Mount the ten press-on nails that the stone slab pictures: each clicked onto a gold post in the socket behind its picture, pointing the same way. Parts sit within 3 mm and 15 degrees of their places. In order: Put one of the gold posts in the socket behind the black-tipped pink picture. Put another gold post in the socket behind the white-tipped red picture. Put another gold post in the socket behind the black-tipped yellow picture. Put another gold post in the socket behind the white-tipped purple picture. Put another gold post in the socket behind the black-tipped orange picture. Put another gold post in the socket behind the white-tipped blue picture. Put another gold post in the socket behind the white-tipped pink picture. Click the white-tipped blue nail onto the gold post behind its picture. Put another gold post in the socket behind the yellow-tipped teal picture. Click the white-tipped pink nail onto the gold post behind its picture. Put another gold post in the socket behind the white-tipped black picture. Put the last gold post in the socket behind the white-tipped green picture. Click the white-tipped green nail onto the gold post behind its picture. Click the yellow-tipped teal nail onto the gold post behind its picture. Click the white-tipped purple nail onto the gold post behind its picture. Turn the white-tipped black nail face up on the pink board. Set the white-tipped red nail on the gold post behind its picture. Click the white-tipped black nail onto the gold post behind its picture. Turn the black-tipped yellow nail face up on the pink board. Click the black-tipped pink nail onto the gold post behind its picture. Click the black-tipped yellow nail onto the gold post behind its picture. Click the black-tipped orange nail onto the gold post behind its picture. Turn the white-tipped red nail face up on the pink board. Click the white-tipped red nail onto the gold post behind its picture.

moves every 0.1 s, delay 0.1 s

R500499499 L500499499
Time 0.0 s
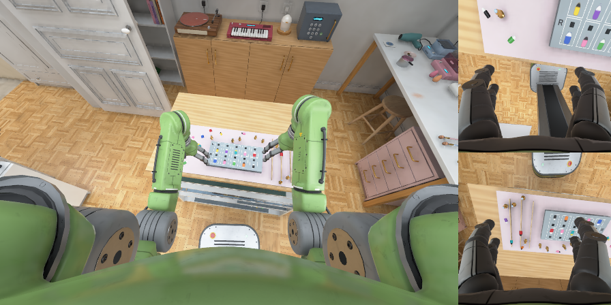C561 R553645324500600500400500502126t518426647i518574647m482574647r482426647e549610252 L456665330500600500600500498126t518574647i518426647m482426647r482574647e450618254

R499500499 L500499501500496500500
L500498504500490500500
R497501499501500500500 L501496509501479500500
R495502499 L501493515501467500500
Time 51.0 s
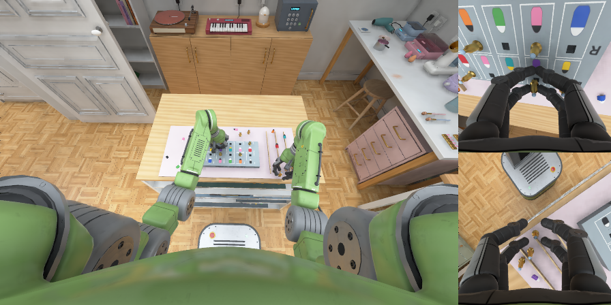C561 R560679318484596478419500558021t518482647i518518647m482518647r482482646e552626257 L487681360517597518401516506000t518507646i518495646m482487646r482512646e457632275

R498524499e500507499 L499501500t500498499
R499515500t500503500i500497500m500497500r500502500e500502500 L499504499
R500507499t500505500i500494500m500495500r500504500 L498504497i500503499
Rt500505500m500495500r500504500 L497501495
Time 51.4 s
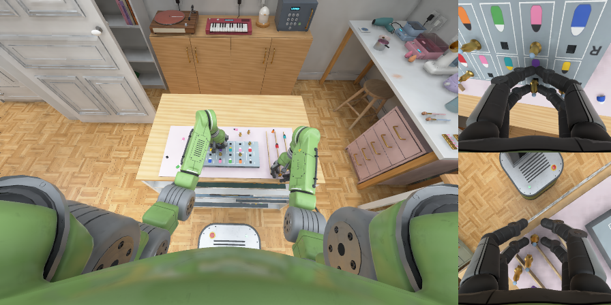C561 R559686318484596477419500558016t518484647i518516647m482516647r482483646e552628257 L487682360517597518401516505000t518508646i518495646m482487646r482512646e457632274

Rt500505500i500494500m500495500r500505500 L497500494
Rt500505500i500494500m500495500r500505500 L497500495
Rt500505500i500494500m500495500r500505500 L498500499495499504500
Rt500505500i500494500m500499500r500500499 L501499502490499508500
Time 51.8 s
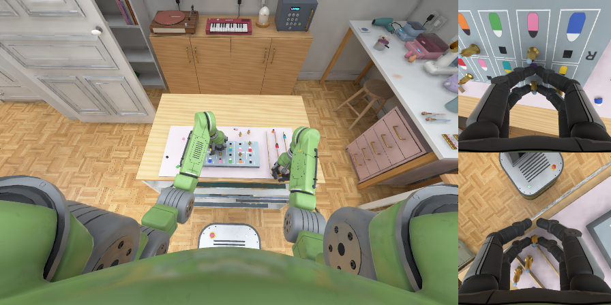C561 R560686318484596478419500558004t518490647i518510647m482512647r482487647e552628257 L486683359516597518401516505000t518508646i518494646m482487646r482512646e457632273

R500496500t500505500i500495499m500500499r500500499 L504498505487499511500m500504499
R500491500t500501499m500495498r500504498 L505500505487499511500i500504498
R499484499t500503497i500493496m500490496r500510497 L503500504492499507500
R499482498t500502498i500495497m500492497r500507498e500486501 L502500501497500503500e504495509
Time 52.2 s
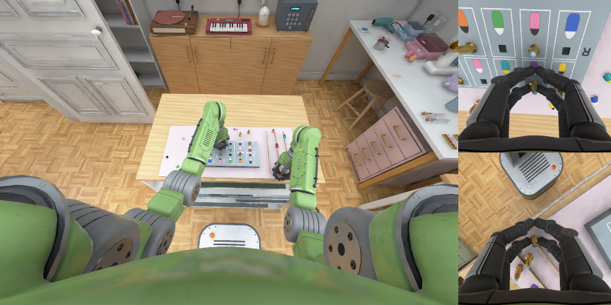C561 R559683317484596478419500558000t518493646i518506647m482511647r482487646e551626256 L487683360502600500400502502000t518508646i518495646m482487646r482511646e462625286

R499486498t500502499m500493498e500489502 L500499499
Re501495502
Lr500496499
hold
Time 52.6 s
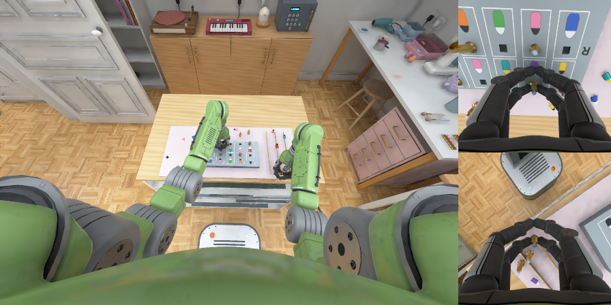C561 R559680318484596478419500558000t518492646i518505646m482511647r482487646e552624257 L487683361501600500400501502000t518508646i518495646m482487646r482511646e463625287

hold
hold
hold
L500501499
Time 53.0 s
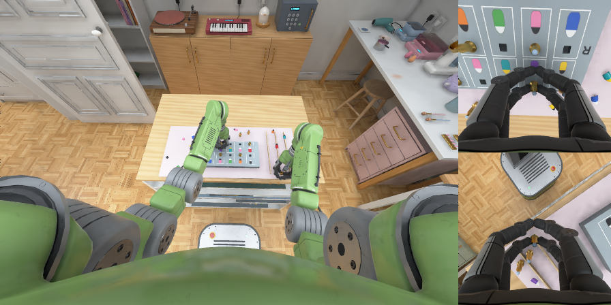C561 R559680317484596477419500558000t518492646i518505646m482511647r482487646e551624256 L487683360501600500400501502000t518508646i518495646m482487646r482512646e463625287

L500502500t500498499i500503499
L500503500t500501499i500499499m500502499r500498499
L500503500t500506500i500492500m500498500r500503500
Lt500509500i500489500m500496500r500506500
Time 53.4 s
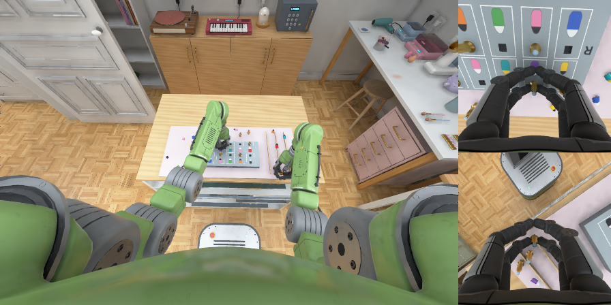C561 R559680318484596478419500558000t518492646i518505646m482511647r482487646e552624256 L488685361501600500400501502000t518509646i518494646m482487646r482512646e463625287

Lt500508501i500489501m500495500
L499498499
R498497499 L499496499m500498500
R491488502501501501500e499490502 L499486499e500500501
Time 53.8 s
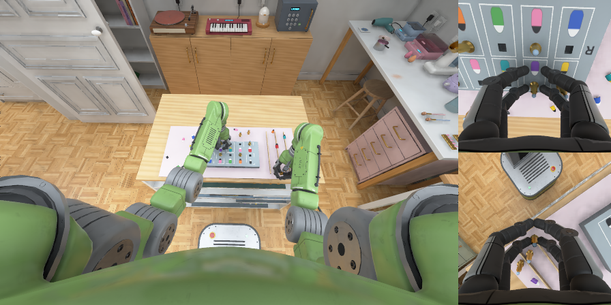C561 R559680318484596478419500558000t518492646i518505646m482511647r482487646e551624256 L488685361501600500400501502019t518517647i518483646m482482646r482517646e463625287

R480478505 L499477499
R462475511502501502500 L499475499
R446479515503502503500 L497481500t500503500i500497500m500498500r500503500
R435487519505502504500 L486488505500497500500
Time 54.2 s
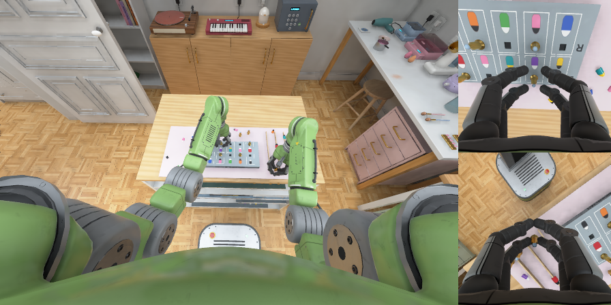C561 R548673321482596480420497559000t518492646i518505646m482511647r482487646e550621257 L487677361501600501400501502019t518517647i518482646m482482646r482518646e463625288

R432495520505502505500 L472494511500493500500m500498500
R431499520504503505500 L455496519500489501500m500498500e485489512
R431499521504503505500 L442495525500486501500t500501500
R430499521505503505500 L435493527501484501500
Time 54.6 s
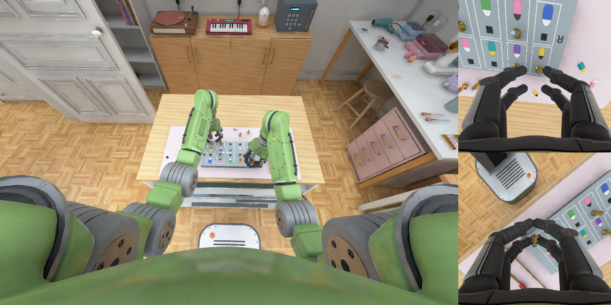C561 R518671331476596486422489562000t518492646i518505646m482511647r482487646e544627264 L471674368500600500401500488025t518520647i518480646m482479646r482520646e458621292

R431499520505503505500 L433494527502484501500
R431499519505503506500 L435494527502484501500
R432501519505503506500 L440494525501485501500
R437512519505502505500 L454495519501488501500
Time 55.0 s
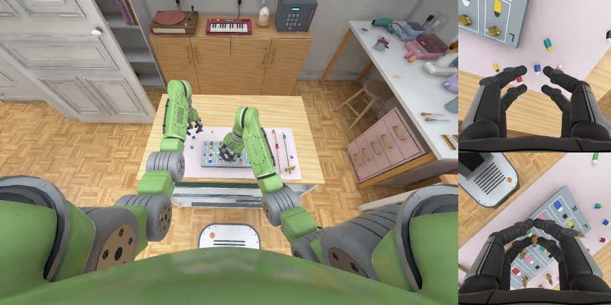C561 R490671339470595493425481564000t518492646i518505646m482511647r482487646e536630273 L445672380500600502406500466025t518521647i518480646m482479646r482520646e448615301

R446522517505502504500 L470496512501492501500
R464523511504502504500 L486497505
R481517505
R494509501
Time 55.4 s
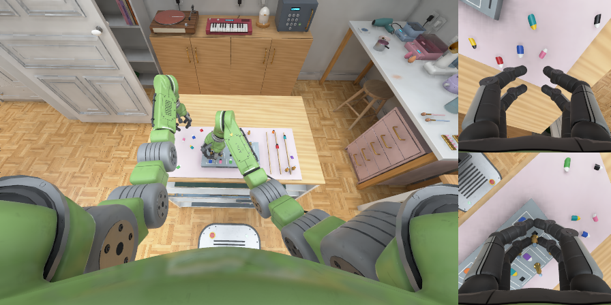C561 R474679344466594497427476564000t518492646i518505646m482511647r482487646e531630277 L437672383499600502409500459025t518521647i518480646m482479646r482520646e445613304

hold
hold
hold
hold
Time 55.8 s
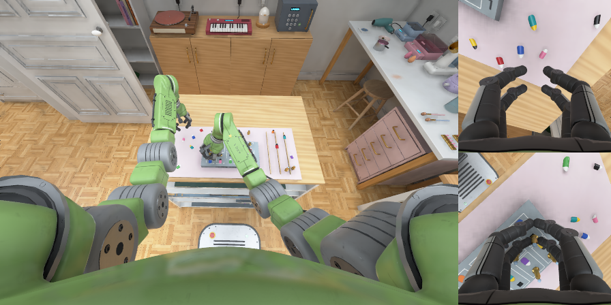C561 R473681344465594498428475564000t518492646i518505646m482511647r482487646e530630277 L436671383499600502409500459025t518521647i518480646m482479646r482520646e444613305

hold
hold
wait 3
R501499499 L502499499
hold
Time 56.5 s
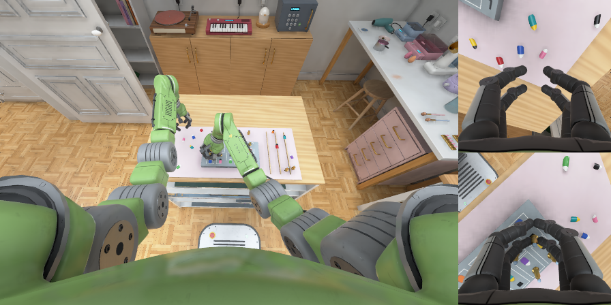C561 R473681344465594498428475564000t518492646i518505646m482511647r482487646e530630277 L437671383499600502409500459025t518521647i518480646m482479646r482520646e444613304

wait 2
R501501499
R501503499
R502503497
R503501495
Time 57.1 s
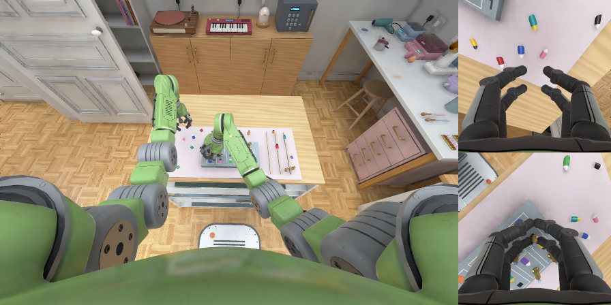C561 R473681344465594498428475564000t518492646i518505646m482511647r482487646e530631277 L437671383499600502409500459025t518521647i518480646m482479646r482520646e445613304

R504500494
R504500495499500499500 L501498498
R502500499494501496500
R499501502489501492500
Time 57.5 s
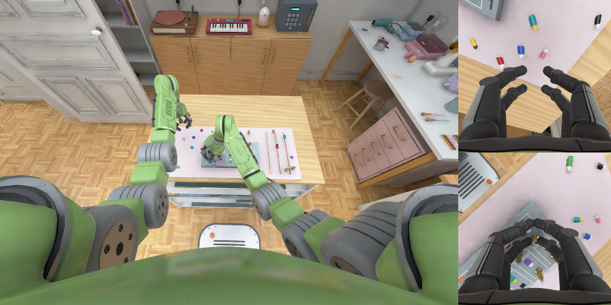C561 R474682343466594497428476565000t518492646i518505646m482512647r482487646e530630277 L437671383499600502409500459025t518521647i518480646m482479646r482520646e445613304

R497502505487501490500r500506498
R496503505487501490500
R497503503491501493500
R499502501
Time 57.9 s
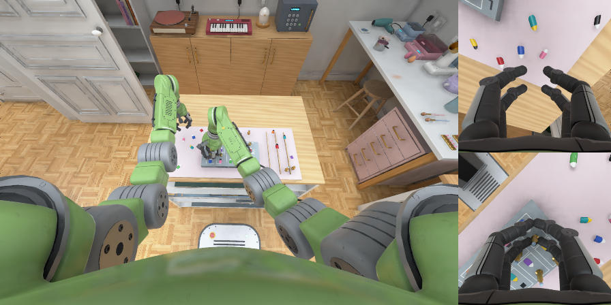C561 R473682345478596481427497568000t518492646i518505646m482512647r482488646e523621289 L437671383499600502409500459025t518521647i518480646m482479646r482520646e445613304

R501501499
hold
hold
hold
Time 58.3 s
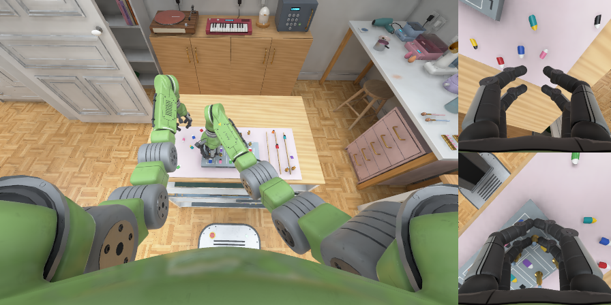C561 R472683345479596480427498568000t518492646i518505646m482512647r482488646e522621289 L437671383499600502409500459025t518521647i518480646m482479646r482520646e445613304

hold
R500501500 L501499499
R500502500 L503499499
R501503499t500499500i500500499m500496498r500503499 L506499498
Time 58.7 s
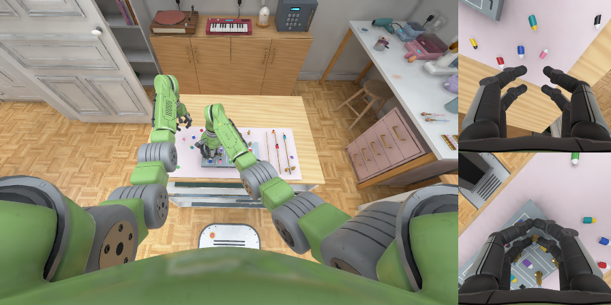C561 R472683345480596480427499568000t518492646i518505646m482512647r482488646e522621289 L437671383499600502409500459025t518521647i518480646m482479646r482520646e445613304

R501502499t500494500i500507500m500502499r500498500 L509499498
Rt500491500i500511500m500505499r500495500 L511499498
Rt500492501i500511501m500506500r500495500 L513498499
Rr500496500 L514499499
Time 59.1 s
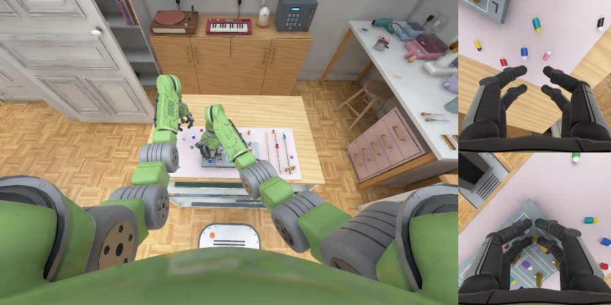C561 R472684345479596480427499568011t518486646i518512646m482514646r482485646e522621290 L440671383499600502409500459025t518521647i518480646m482479646r482520646e446613304

R503497500m500502500 L514499499
R509487505502496499500 L513499498
R519476512504491499500 L510498498
R533468523507484498500 L507499498
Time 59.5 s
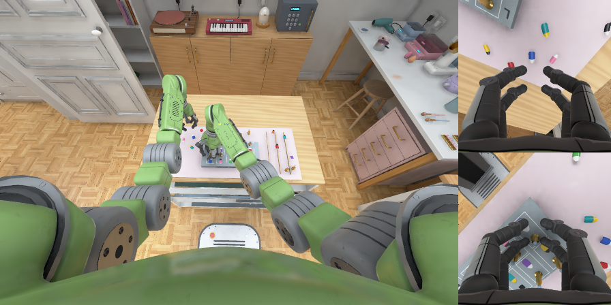C561 R474683346480596480426498567018t518483647i518517646m482517647r482482646e522621290 L445671383499600502409500459025t518521647i518480646m482479646r482520646e448614304

R547470533510478497500t500499500i500501500m500501500
R556480540511474496500 L503499499
R558494541511473495500
R558507541510472494500 L501499499
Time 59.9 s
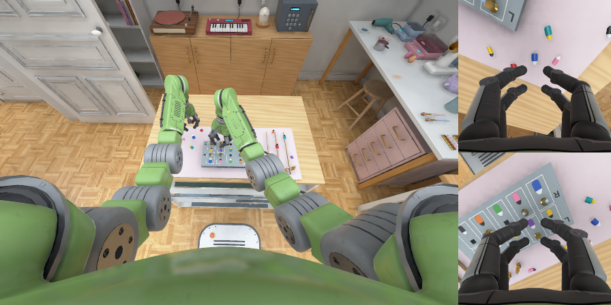C561 R493672361489599489408494539020t518482647i518518646m482518646r482482646e529615296 L447671383499600502409500459025t518521647i518480646m482479646r482520646e449614304

R554516538509474493500
R542518529507480494500
R528515519505486496500
R514508509503493498500
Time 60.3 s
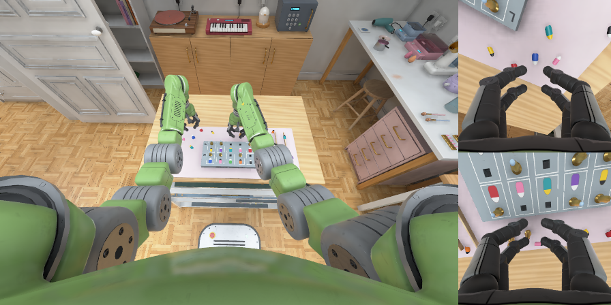C561 R513678375498600498400499507020t518482647i518518646m482518646r482482646e533612301 L447671383499600502409500459025t518521647i518480646m482479646r482520646e449614303

hold
hold
hold
hold
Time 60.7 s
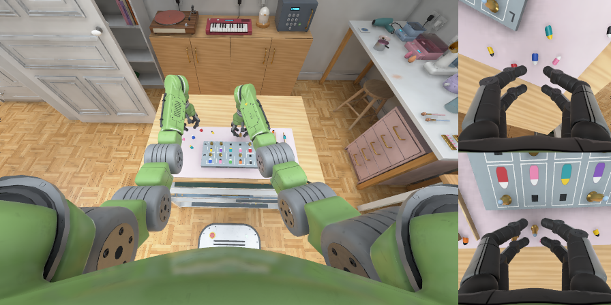C561 R515679377500600499400500503020t518482647i518518646m482518646r482482646e533613302 L447671383499600502409500459025t518521647i518480646m482479646r482520646e449614303

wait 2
Lt500503501i500497501m500498501r500503501
Lt500515504i500484504m500485504r500516504
Lt500534504i500466504m500466504r500535504
Lt500542500i500455500m500454500r500546500
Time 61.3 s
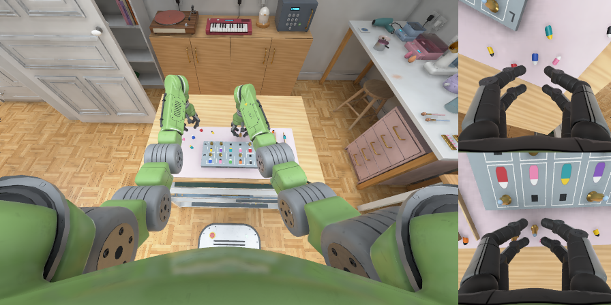C561 R515679377500600500400500503020t518482647i518518646m482518646r482482646e533613302 L447671383499600502409500459034t518525648i518475648m482476648r482524648e449614304

Lt500537496i500461496m500461496r500539496
hold
hold
Lt500503499
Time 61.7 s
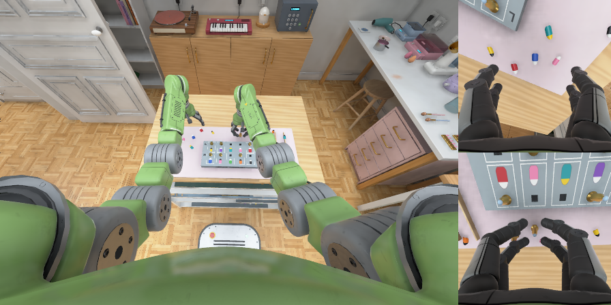C561 R515679377500600500400500503020t518482647i518518646m482518646r482482646e533613302 L447671383499600502409500459126t518572647i518428647m482428647r482572647e449614304

hold
hold
R501513498500499500500 Lt500496500i500502500m500502500r500498500
R501525498 Lt500496501i500504501m500503501r500496501
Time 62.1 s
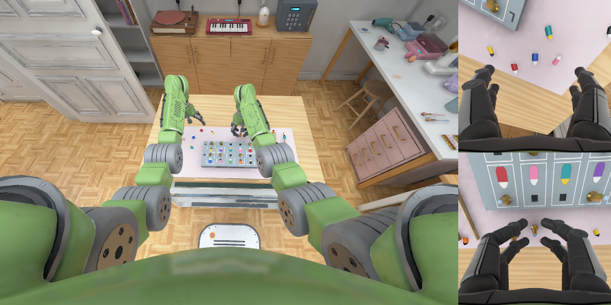C561 R515679377500600500400500503020t518482647i518518646m482518646r482482646e533613302 L447671383499600502409500459126t518574647i518426647m482427647r482574647e449614304

R501525497500499500500 Lt500493502i500509503m500509503r500491503
R501514498t500504500i500498500m500497500r500502500 Lt500497500i500504500m500504500r500496500
R501506498t500506500i500495500m500495500r500505500 Lt500498499m500508499r500497499
Lt500499498i500500498m500500498
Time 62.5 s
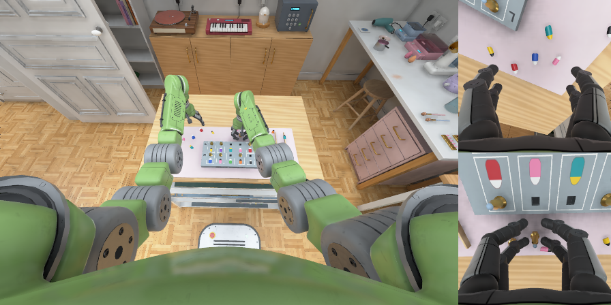C561 R515688377500600500400500502018t518484647i518518646m482517646r482483646e533614302 L447671383499600502409500459118t518567648i518433648m482434648r482567648e449614303

Rt500506500i500495500m500495500r500505500 Lt500498499i500502499m500502499r500498499
Rt500506500i500495500m500495500r500505500 Lt500497500i500504500m500501500r500496500
Rt500506500i500495500m500495500r500505500 Li500501500m500501500r500499500
Rt500506500i500495500m500500499r500500499 Lt500496501i500506501m500507501r500494501
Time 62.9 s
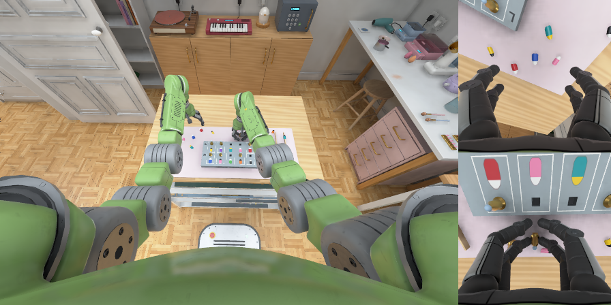C561 R515688377500600500400500502004t518492647i518512647m482513647r482488647e533614302 L447671383499600502409500459113t518565647i518436647m482436647r482564647e449614304

Ri500495500m500500499r500500499 Lt500499500i500501500m500501500r500498500
Ri500495500 Lt500499500i500503500m500502500r500497500
Rt500503498i500496498m500495498r500505498 Lt500495501i500508501m500507501r500492501
Rt500504497i500495497m500493498r500507498 Lt500497499i500502499m500501499r500498499
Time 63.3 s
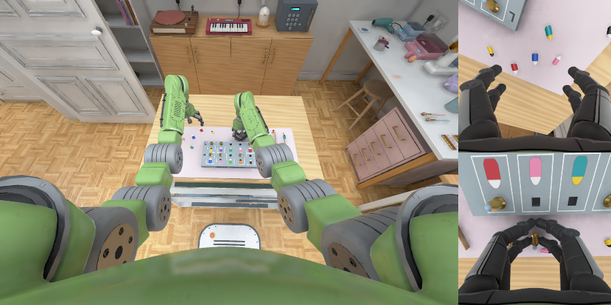C561 R515688377500600500400500502000t518495648i518508647m482513647r482487646e533614302 L447671383499600502409500459108t518563647i518439647m482439647r482561647e449614304

Lt500499500i500499500m500499500r500501500
Rt500504498 Lt500497500i500504500m500504500r500496500
Lt500499500i500500499m500500499r500501500
Lt500498500i500503500m500503500r500496500
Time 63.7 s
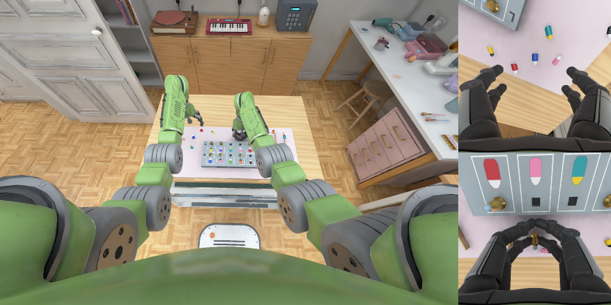C561 R515688377500600500400500502000t518496646i518508646m482512647r482488646e533614302 L447671383499600502409500459103t518560647i518441647m482441647r482558647e449614304

Lt500500499i500498499m500498499r500502499
Lt500498500i500502500m500502500r500499500
Li500503500m500503500r500498500
Lt500494501i500510501m500510501r500491501
Rt500503499i500496498 Lt500499500i500501500m500501500r500499500
Lt500495500i500506500m500506500r500495500
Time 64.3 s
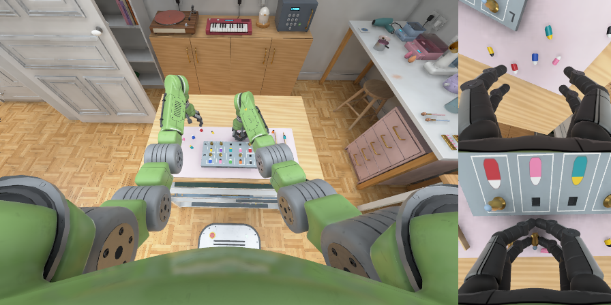C561 R515688377500600500400500502000t518496646i518508646m482512647r482488646e533614302 L447671383499600502409500459088t518553647i518449647m482450647r482551647e449614304

Lt500501499i500500499m500500499r500500499
Lt500497499r500498499
Lt500498500i500504500m500504500r500497500
Lt500493500i500511500m500511500r500490500
R501495498 Lt500496500i500504500m500503500r500497500
R501490498t500502498i500496498 Li500503500m500503500r500497500
R501484499 Lt500494500i500507500m500507500r500492500
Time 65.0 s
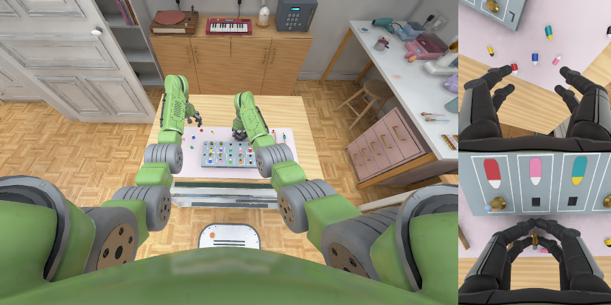C561 R515687377500600500400500502000t518496646i518508646m482512647r482488646e533614302 L447671383499600502409500459075t518547646i518456647m482456647r482545647e449614303

R500481499 Lt500498500i500501498m500502498r500498498
R500487499i500497499 Lt500497499r500499498
Rt500503499 Lt500498500i500502498m500502498r500498498
R501498499 Lt500498499i500499500m500498500r500501500
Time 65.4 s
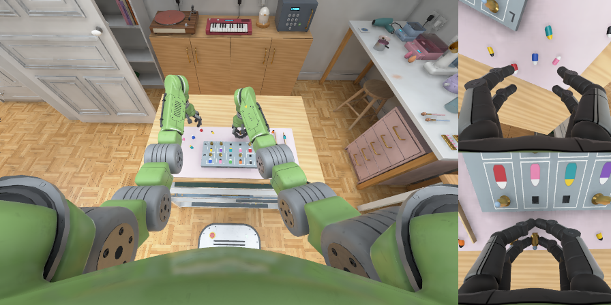C561 R515682377500600500400500502000t518495646i518508646m482512647r482488646e534614301 L447671383499600502409500459070t518544646i518459645m482459645r482541645e449614304

Lt500499499
R501497498 Lt500498496i500501496m500501496r500499496
R500487496501500501500 L501500499t500498500i500502500m500502500r500498500
R500478492503500501500 L501503498t500495500i500507499m500507499r500493499
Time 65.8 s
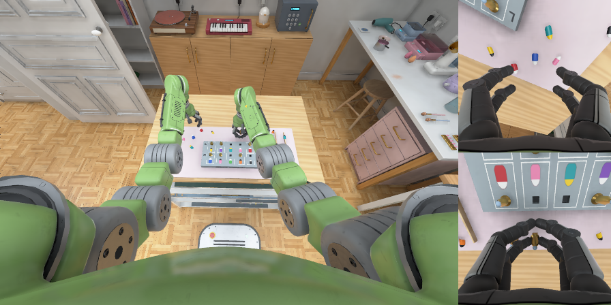C561 R515682377500600500400500502000t518495646i518508646m482512647r482488646e534614301 L447671383499600502409500459067t518542644i518459644m482459644r482541645e449614303

R501482486505500503500 L500507498t500497495i500503494m500503494r500497494
R501493479506499504500 L500511498t500495490i500505489m500505489r500495489
R501500472508499506500 L501516498t500493488i500503492m500503492r500497492
R501502469509500507500 L501520499t500494498i500502501m500501501r500498501
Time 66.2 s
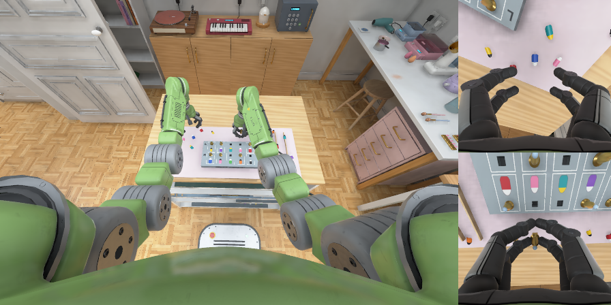C561 R515676372496600506400496501000t518495646i518508646m482512647r482488646e536619293 L447674383499600502409500459056t518537639i518465638m482465638r482535638e449614304

R501507471509500507500 L501522499t500504504i500500498m500500498r500500498
R501513476507500506500 L500522499t500502500i500506495m500506495r500494495
R500516483505500504500t500502499 L500519499t500494494i500509494m500509494r500491494
R500515489503500502500 L500515499t500488493i500509497m500510497r500491497
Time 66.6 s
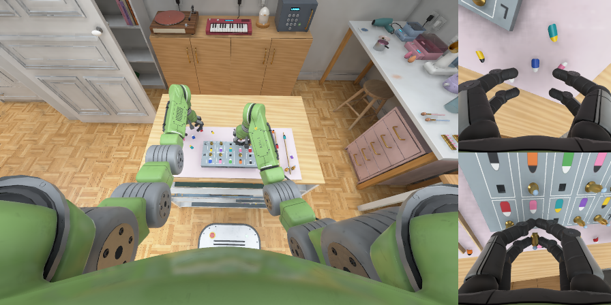C561 R515678362487597518401487500000t518495646i518508646m482512647r482488646e540630276 L447683383499600502409499459051t518536638i518468634m482468634r482532634e449616304

R499509494 L500510499m500506499
L500505499t500495499i500505500m500505500r500495500
L500501499t500496500
R501499499 Lt500495499i500502499m500503499r500497499
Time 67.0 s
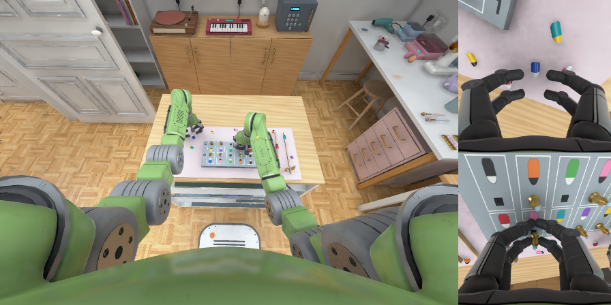C561 R515682359486597521401485500000t518495646i518508646m482512647r482488646e541633271 L447688383499600502409500459030t518524631i518478631m482478631r482522631e449617304

Lt500500499i500501500m500501500r500499500
Li500502499m500502499r500498499
Lt500500499i500505498m500505498r500495498
Lt500500501i500501500m500501500r500499500
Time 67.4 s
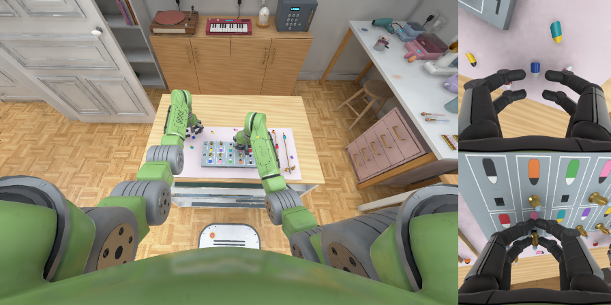C561 R515682359486597521401485500000t518495646i518508646m482512647r482488646e541633271 L447688383499600502409500459027t518522630i518480630m482480630r482520630e449617304

Lt500499501i500499501m500499501r500501501
hold
Lt500499500
Lm500499500r500501500
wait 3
R500499499 L499511499500499500500
R499499499 L498522499500497500500
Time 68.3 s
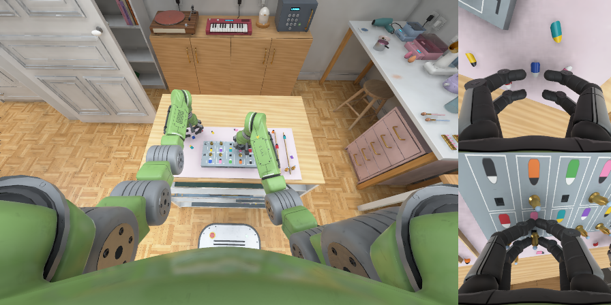C561 R515682359486597521401485500000t518495646i518508646m482512647r482488646e541633271 L447689383499600502409500459025t518521630i518480631m482479631r482521631e449617305

R499502499 L498521498
R500505499t500503499 L499511499501499500500
R501504497 L500504499
R502500495 L500502498t500497500i500502500m500503500r500497500
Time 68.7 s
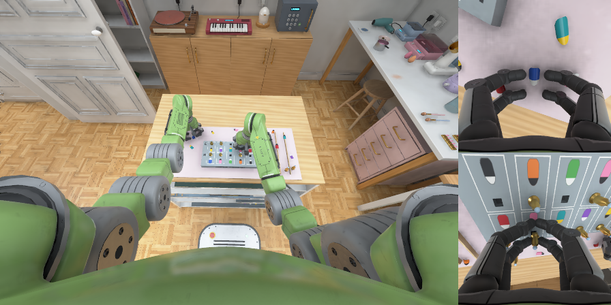C561 R514684359486597521401485500000t518495646i518508646m482512647r482488646e541633271 L446696383499600502410500457025t518521630i518480630m482479631r482521631e448617306

R503499495 Lt500495501i500504501m500505500r500495500
R504500496 Lr500495500
R501500499495500496500 Li500504501m500505500r500495500
R499499502489501492500 Lt500497500i500505500m500505500r500495500
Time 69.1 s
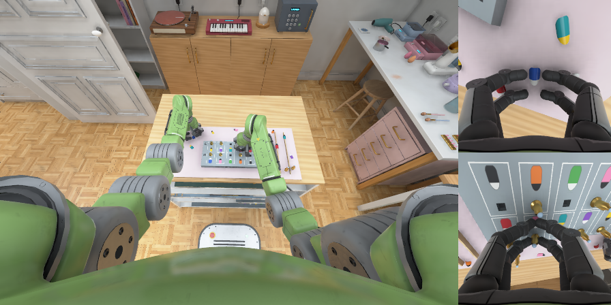C561 R516684358486597520401486500000t518495646i518508646m482512647r482488646e541633271 L446696384499600503410500457019t518517631i518482630m482484631r482516631e448616306

R497500505486501489500 Lt500497500i500505500m500505500r500495500
R496500505487501490500 Lt500497500i500505500m500505500r500495500
R496501503491501493500t500502499 Lt500497500i500505500m500505500r500495500
R498502502 Lt500496500i500505500m500505500r500495500
